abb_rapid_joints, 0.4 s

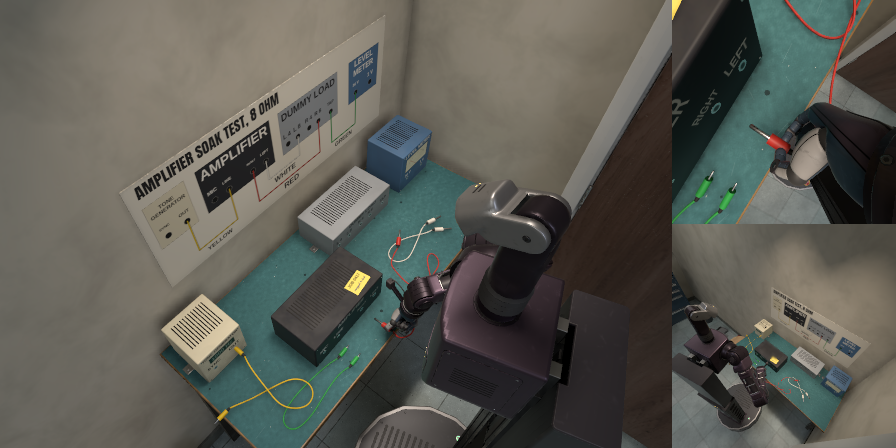R joints -28 40 -23 115 18 -59 151, 243 -187 38, 41 61 -68, -19 -67 -72, 4, tips 15 27 90, 15 49 92, 5 38 53, -9 36 47, -18 36 43. Torso joints 871. Base. Camera 117 391 1234, 27 -56 -78, -91 -41 -2
MoveAbsJ [-28.3,39.9,-23.0,114.8,17.7,-59.1,150.6], vmax, fine, tool0;
g_MoveTo 3.9;
Set_thumb [15.0,27.2,90.4];
Set_index [15.1,48.9,91.9];
Set_middle [5.1,38.4,52.6];
Set_ring [-8.7,36.5,46.6];
Set_little [-18.3,35.5,42.8];
Set_torso [870.7];
Set_base [0.0,0.0,0.0];

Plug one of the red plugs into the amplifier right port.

MoveAbsJ [-23.4,40.1,-22.8,112.0,20.4,-59.3,147.8], vmax, fine, tool0;
g_MoveTo 0.0;
Set_thumb [16.5,35.8,86.9];
Set_index [16.4,40.8,87.7];
Set_middle [5.1,37.7,53.1];
Set_ring [-8.9,35.8,46.9];
Set_little [-17.9,35.5,43.0];
Set_base [0.0,-0.1,0.0];
